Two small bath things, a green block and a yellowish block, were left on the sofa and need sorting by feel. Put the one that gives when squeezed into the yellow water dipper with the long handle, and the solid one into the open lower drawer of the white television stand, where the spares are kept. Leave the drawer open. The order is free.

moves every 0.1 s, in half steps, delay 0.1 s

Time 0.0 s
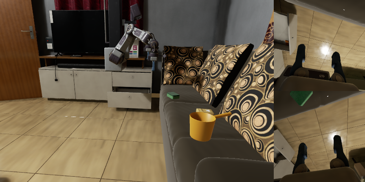C515 R534543564500600500491500400072e493469607 L530529655500600500491500400072e496466707

hold
B501499497
B504495489
B509490479
B513484468
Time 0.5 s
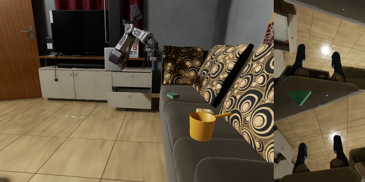C515 R532543560500600500488500401072e493469603 L531529651500600500488500401072e499466703

B517479457
B521474448
B524471440
B526467433
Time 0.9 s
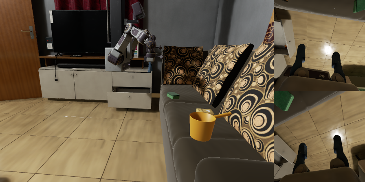C515 R523543538500600500473500404072e491469587 L536529628500600500474500404072e511466685

B528464427
B529462423
B530461420
B530460419
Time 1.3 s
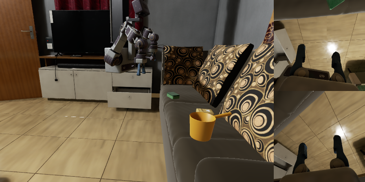C515 R507543511500600500455500411072e485469569 L536529597500600500455500410072e522466662

B531460419
B530460421
B527461424
B525463429
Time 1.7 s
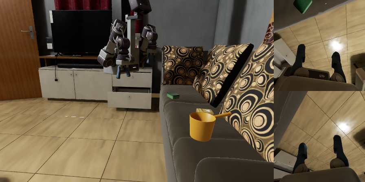C515 R480543484500600500435500424072e472469545 L529529561500600500436500424072e530466627

B523467435
B522472442
B519477451
B516481460
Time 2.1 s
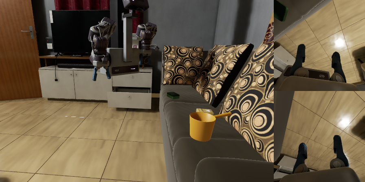C515 R451543467500600500421500438072e454469526 L515529532500600500421500438072e529466593

B512486470
B508491481
B503496492
hold
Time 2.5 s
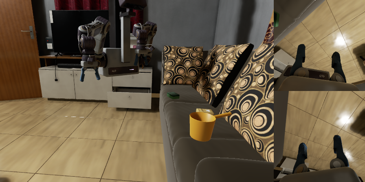C515 R442543462500600500418500443072e449469522 L509529523500600500418500443072e528466584

hold
hold
hold
hold
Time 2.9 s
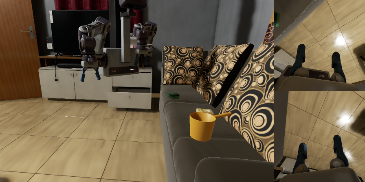C515 R442543463500600500418500443072e449469522 L510529524500600500418500443072e528466584

hold
hold
L521510513509502504500
L543522526518504509500
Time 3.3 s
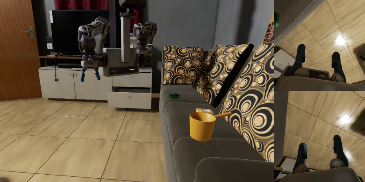C515 R442543463500600500418500443072e449469522 L510530525499600501418500443072e528466584

L569534543528508516500
L586542554534510518500
L596546562537510519500
L598546563540510518500
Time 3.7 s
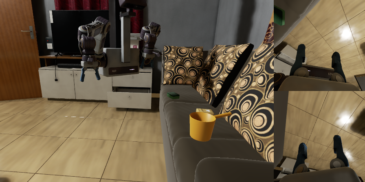C515 R442543463500600500418500443072e449469522 L524536533490597520415501448072e536468584

L598546563542512519500
L598546561542512519500
L600548562541512521500
L600550562540510518500
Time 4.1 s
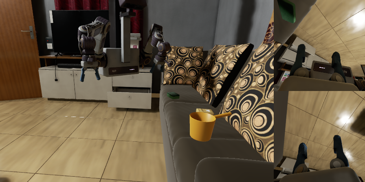C515 R442543463500600500418500443072e449469522 L541545544480587544411502454072e538471579

L600558562538510518500
L597566558535510516500
L594576557531510515500
L589582553528510511500
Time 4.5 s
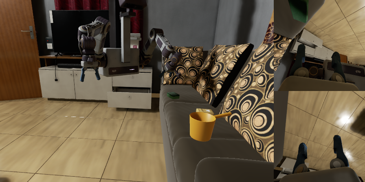C515 R442543463500600500418500443072e449469522 L556554554473575561409501459072e538478570

L583590551524508510500
L578594547520508508500
L570590541517508507500
L559580535514506503500
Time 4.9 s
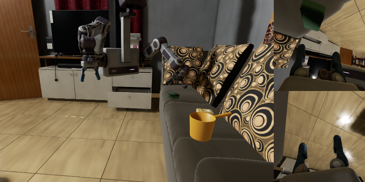C515 R442543463500600500418500443072e449469522 L571570563471563572407500463072e544494560

L544562524510504502500
L532544517506504500500
L518524509504504501500
hold
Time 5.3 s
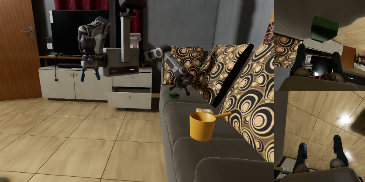C515 R442543463500600500418500443072e449469522 L579580567471557577406500465072e549508557

hold
hold
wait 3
L502528490
L502554484498498499500
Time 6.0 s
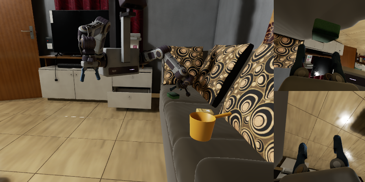C515 R442543463500600500418500443072e449469522 L579581567472557577406500466072e549509557

L502566484
L501562492
L501550498
L500538500
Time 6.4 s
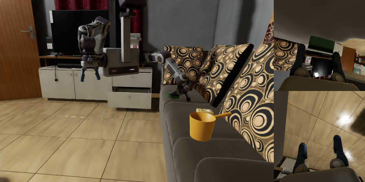C515 R442543463500600500418500443072e449469522 L580593565471557577406500465072e552520557

hold
hold
L500502500
hold
L500500500500500500466
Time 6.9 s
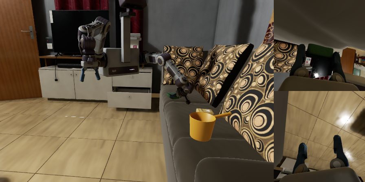C515 R442543463500600500418500443072e449469522 L580595565471558576406500465072e552522557

hold
hold
hold
hold
hold
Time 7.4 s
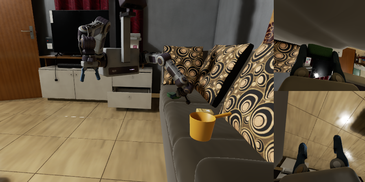C515 R442543463500600500418500443072e449469522 L580595565471558576406500465057e552522557

hold
hold
hold
hold
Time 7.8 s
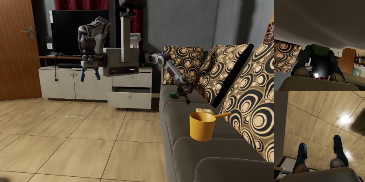C515 R442543463500600500418500443072e449469522 L580595565471558576406500465039e552522557

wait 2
L499474502
L500444500
L499410487493500495500
L497392469486498492500
L494394439470496484500
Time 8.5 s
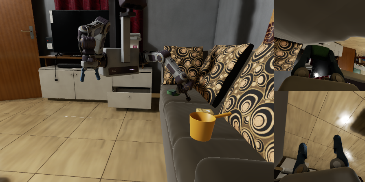C515 R442543463500600500418500443072e449469522 L579585564472560575406501465039e550509557

L493406415455492478500
L490420395445488471500
L492426387441488470500
L491428382437486468500
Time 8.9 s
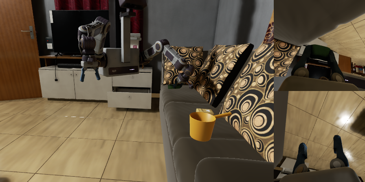C515 R442543463500600500418500443072e449469522 L578569549479581555408504460039e547492563

L492428380437486470500
L492428380435486469500
L493430383437488470500
L493438398446490474500e503472531
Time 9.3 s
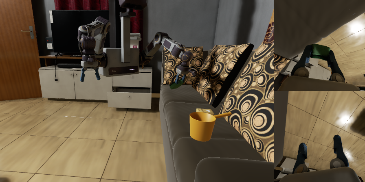C515 R442543463500600500418500443072e449469522 L577556528494598519413504451039e547482571

L495452421458492481500
L497470454475494488500
L500486478
hold
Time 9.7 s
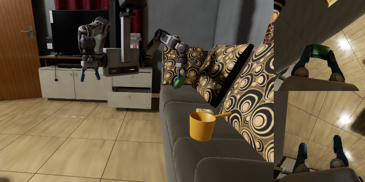C515 R442543463500600500418500443072e449469522 L576548515505600497416503446039e547480574

hold
hold
B502498499
B508493497
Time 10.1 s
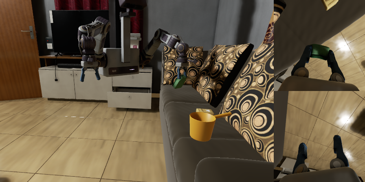C515 R442543463500600500418500443072e449469522 L576548515506600496416502446039e547480574

B517485493
B526477489
B534470486
B540464484
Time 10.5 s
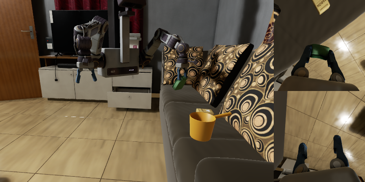C515 R437543451500600500416500446072e445469509 L572548499505600496414502449039e545480558

B545460482
B548457480
B549455479
L499500497 B549455480
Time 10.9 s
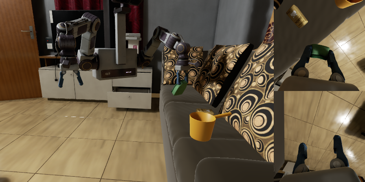C515 R425543426500600500413500451072e437469484 L563548466505600495411502454039e539480527

B548457481
B544460482
B539465483
B533471486
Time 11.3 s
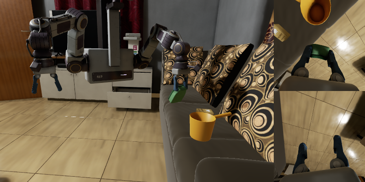C515 R412543402500600500410500456072e427469460 L552548435505600495409502459039e532480498

B525478490
B516485493
B507493497
hold
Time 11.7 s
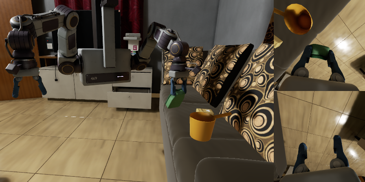C515 R407543393500600500409500458072e423469450 L547548422505600495408502461039e528480486

hold
hold
hold
hold
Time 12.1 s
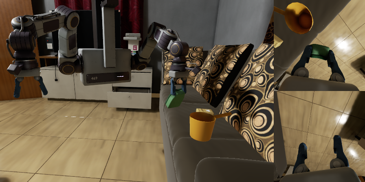C515 R407543394500600500409500457072e423469451 L548548424505600495408502461039e529480486

hold
hold
L498496488493498497500
L495494474484498496500
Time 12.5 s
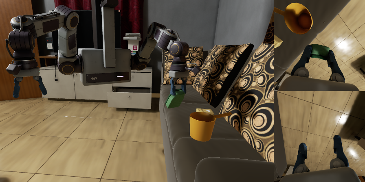C515 R407543394500600500409500458072e423469451 L548548423505600495408502461039e529480486

L492490462479498494500
L490490461477498493500
L491490464479496494500
L492492471484496496500
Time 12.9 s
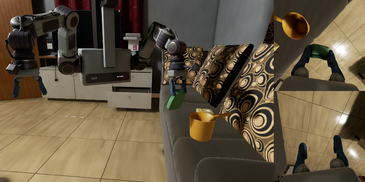C515 R407543394500600500409500458072e423469451 L546546416509598481409501459039e529479487

L497494481490498498500
hold
hold
hold
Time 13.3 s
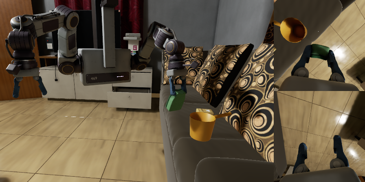C515 R407543394500600500409500457072e423469451 L546545414510597477409500458039e529479487

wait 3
L526500504496500499500
L554502511493500495500
L586502517488500493500
L608504522484500491500
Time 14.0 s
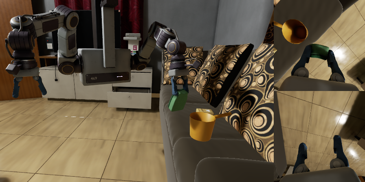C515 R407543394500600500409500458072e423469451 L551546415512596475409500458039e532479489

L618506524480500492500
L616512523480500492500
L592534518484500491500
L564558513490500494500
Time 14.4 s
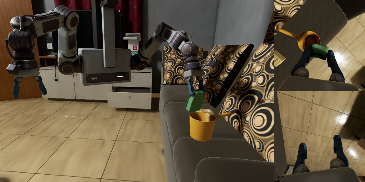C515 R407543394500600500409500457072e423469451 L571547419516592464409500458039e542481495

L534578507
L512586503
L502590501
L499586502
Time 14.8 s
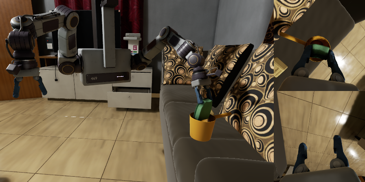C515 R407543394500600500409500458072e423469451 L577558420518590461409500458039e546485495

L500574500
L500560500
L500544500
L499532502
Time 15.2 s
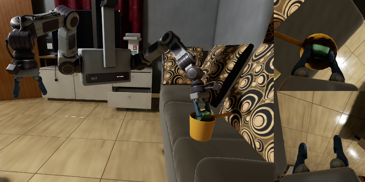C515 R407543394500600500409500458072e423469451 L577572420518590461409500458039e549491491

hold
hold
hold
hold
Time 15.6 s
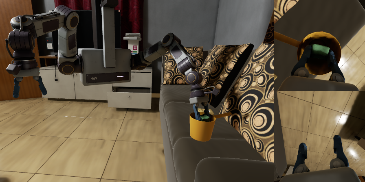C515 R407543394500600500409500458072e423469451 L577576421518590461409500458039e550493490

L501500498500500500528
hold
hold
hold
hold
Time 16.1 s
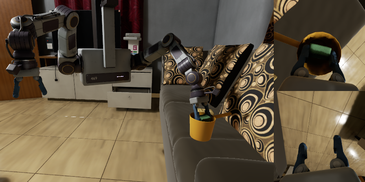C515 R407543394500600500409500458072e423469451 L577576420518590461409500458058e550494490

hold
hold
hold
L500494500
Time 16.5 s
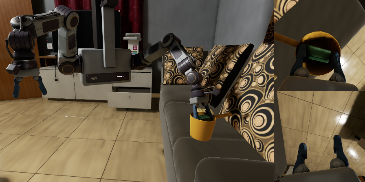C515 R407543394500600500409500458072e423469451 L577576420518590461409500458067e550494490

L498480499498500499500
L498456499
L499428502
L509424521502488505505
